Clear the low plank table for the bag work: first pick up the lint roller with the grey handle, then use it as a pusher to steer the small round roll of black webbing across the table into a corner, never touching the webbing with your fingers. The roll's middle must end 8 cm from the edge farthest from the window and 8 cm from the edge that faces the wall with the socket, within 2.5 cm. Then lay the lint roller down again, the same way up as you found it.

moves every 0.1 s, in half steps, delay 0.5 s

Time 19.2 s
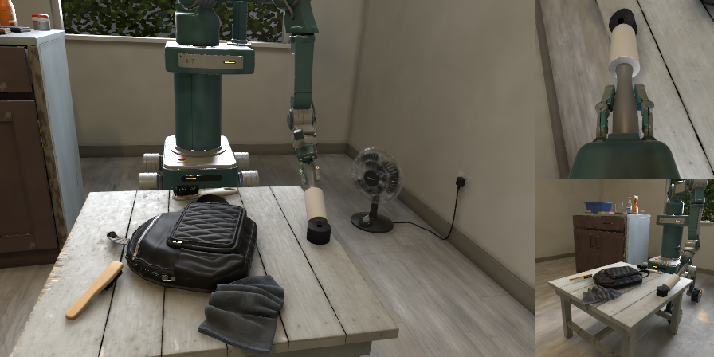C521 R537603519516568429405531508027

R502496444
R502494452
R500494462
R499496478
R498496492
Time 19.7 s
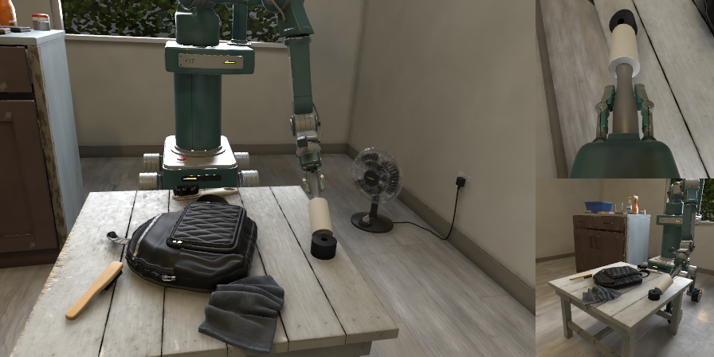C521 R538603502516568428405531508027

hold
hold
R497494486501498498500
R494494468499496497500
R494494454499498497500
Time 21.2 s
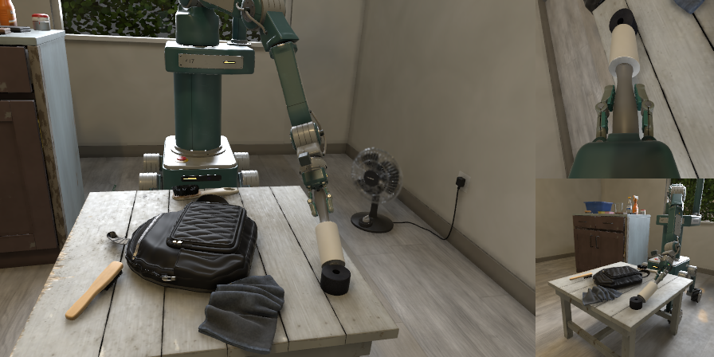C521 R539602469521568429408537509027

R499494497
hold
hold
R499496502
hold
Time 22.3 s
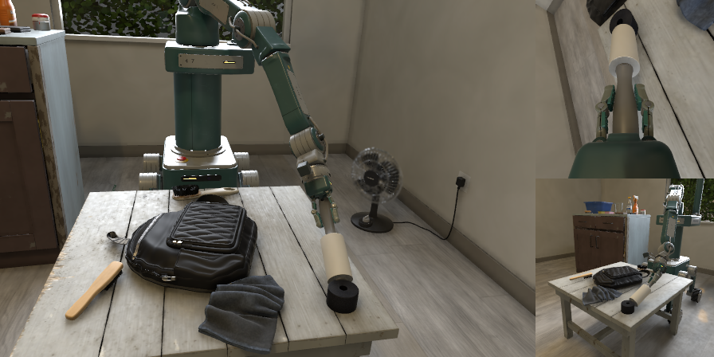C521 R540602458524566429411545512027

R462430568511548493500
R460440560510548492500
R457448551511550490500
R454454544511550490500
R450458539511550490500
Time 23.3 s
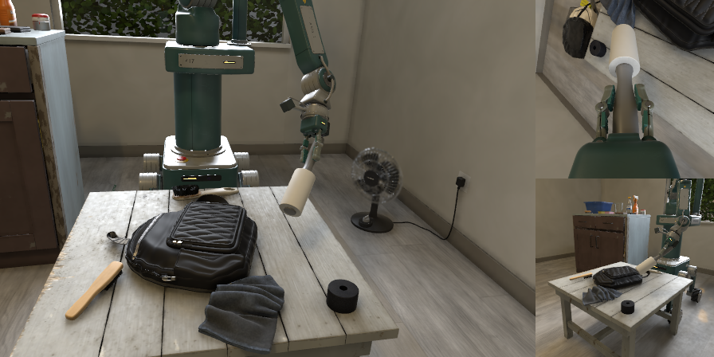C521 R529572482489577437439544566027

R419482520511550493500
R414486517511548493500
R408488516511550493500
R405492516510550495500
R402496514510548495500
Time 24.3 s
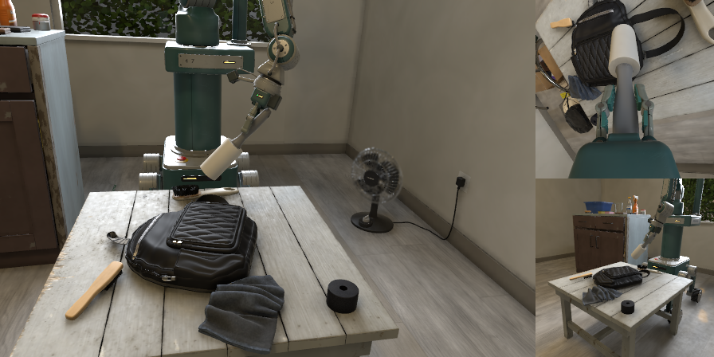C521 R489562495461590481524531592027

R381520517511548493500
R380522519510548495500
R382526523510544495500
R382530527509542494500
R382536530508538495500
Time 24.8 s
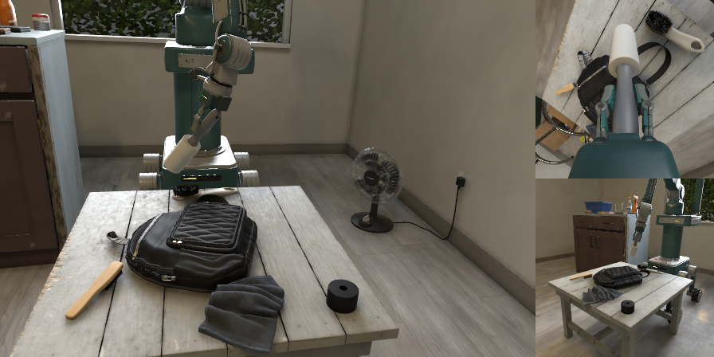C521 R460564498464593509565518574027

R390542533508534495500
R399548534508528495500
R412554532505520496500
R429556527504514498500
R448554522503510499500
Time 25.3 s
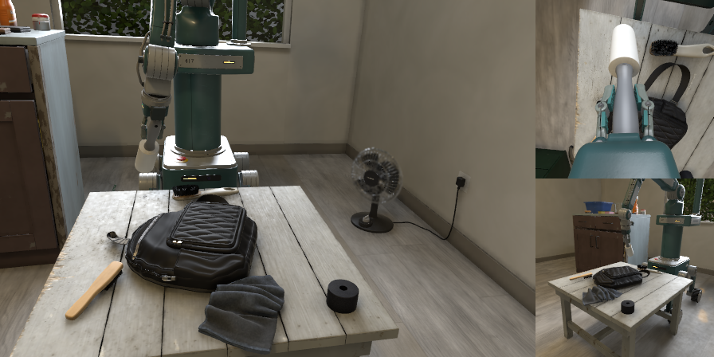C521 R427572504479593531591507540027

R467548515501508498500
R480544509
R489538498500502500500
R498530485502502501500
R501526475
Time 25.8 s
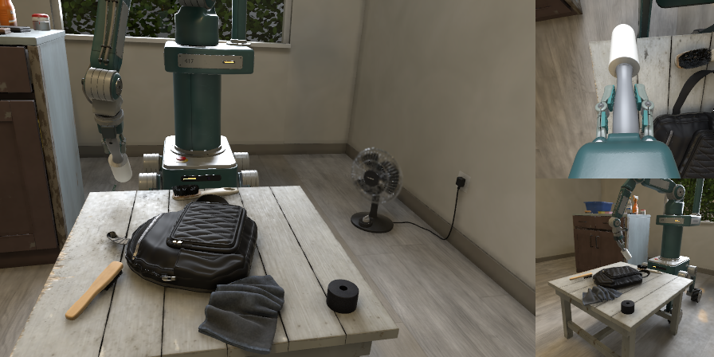C521 R401586512492591540599501517027

R504526472
R505528473
R504530474
R503530476
R503532476
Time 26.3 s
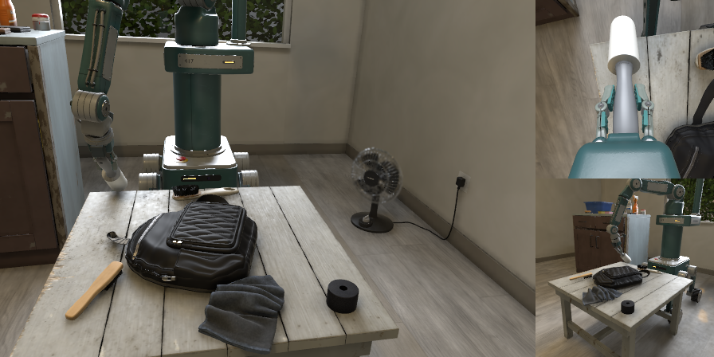C521 R396598512495591542599500512027

R504534479
R503534483
R502532485
R503530488
R502528489
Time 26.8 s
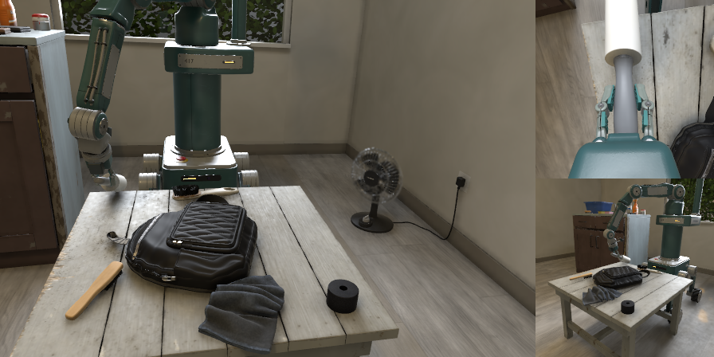C521 R396607505495590543599500512027

R501526491
R500522493
R500520496
R501512498
R502504501
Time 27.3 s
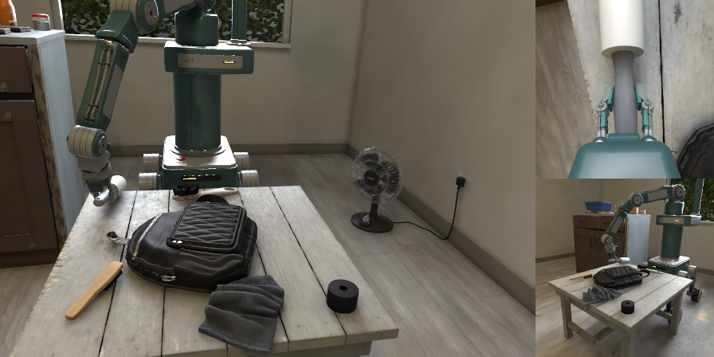C521 R397616500495590543599500512027

hold
hold
hold
R501498503498500499526
hold
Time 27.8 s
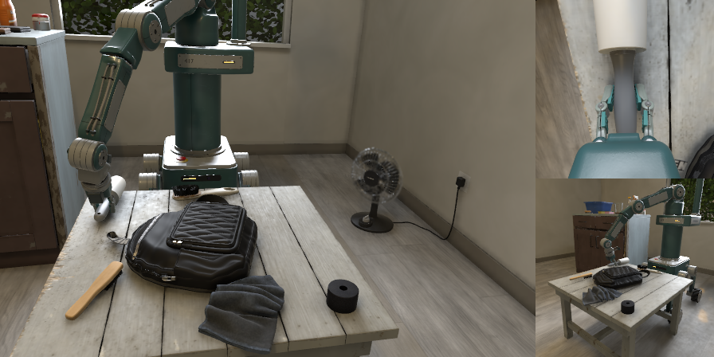C521 R397623498495590542599500512027

hold
hold
hold
hold
R500488500
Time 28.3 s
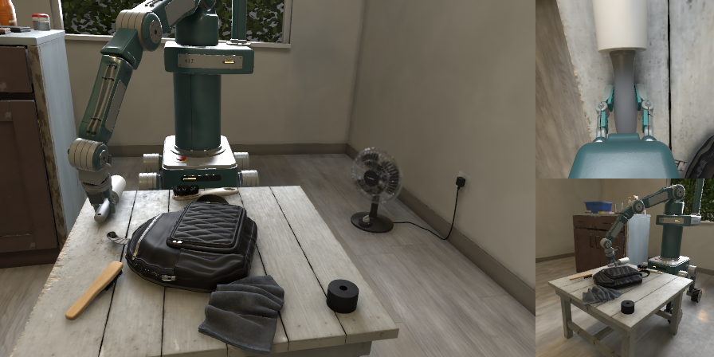C521 R398623498495591542599500513028

R500472500
R500450496500500500504
R500432493
R501422487500500500508
R504416479
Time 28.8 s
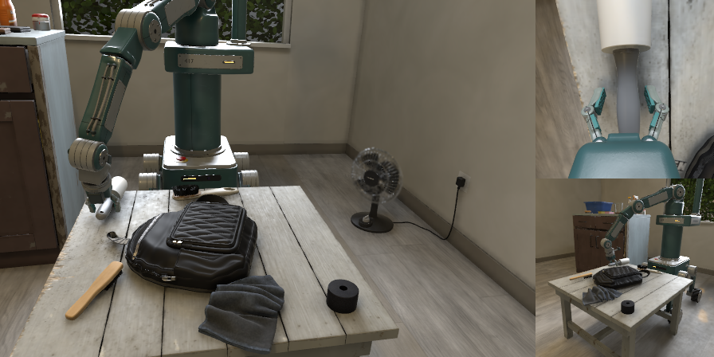C521 R398623498495591542599500512053

R505414470502500501505
R505420465
R505434465501500498505
R504448467
R503466476500500500500
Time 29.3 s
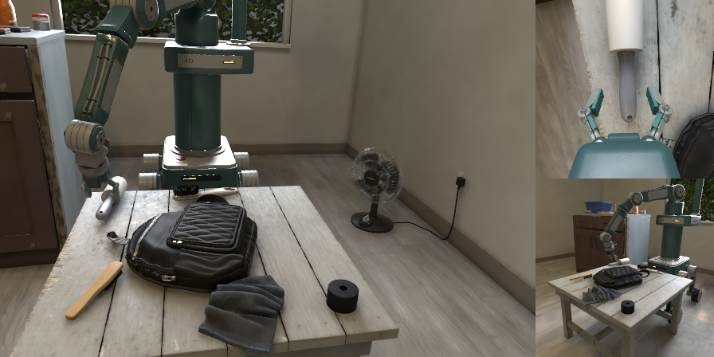C521 R398610496495591541599500513061

R502484489
hold
hold
hold
hold
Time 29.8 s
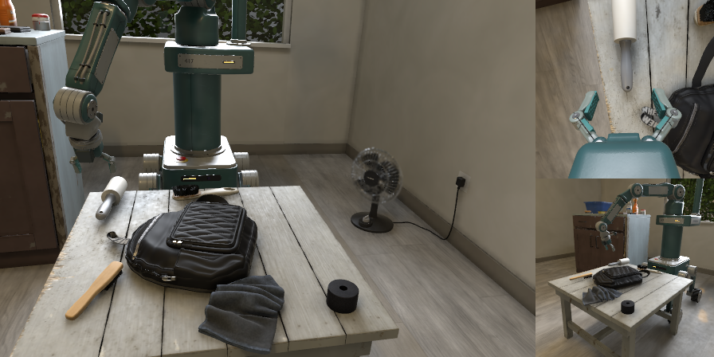C521 R399591487495591542599499513070

R501498503
hold
hold
hold
hold
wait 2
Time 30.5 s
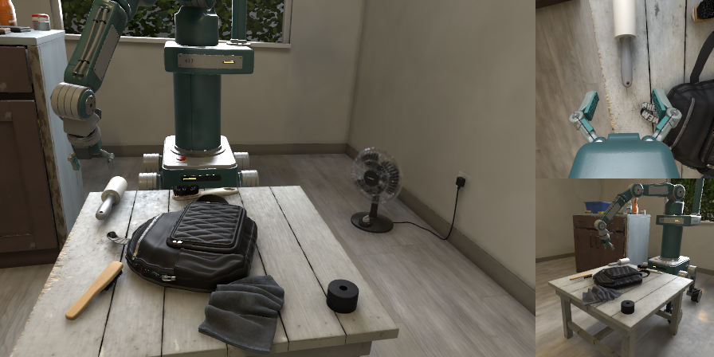C521 R399589486495591542599500513070

hold
hold
hold
hold
hold
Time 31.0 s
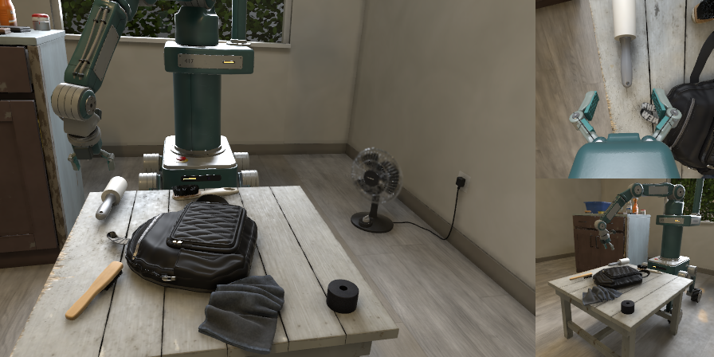C521 R399589486495591542599500513070

hold
hold
hold
hold
hold
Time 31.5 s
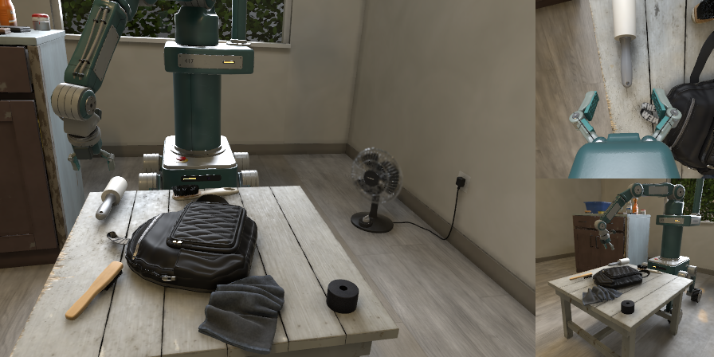C521 R399589486495591542599500513070

done
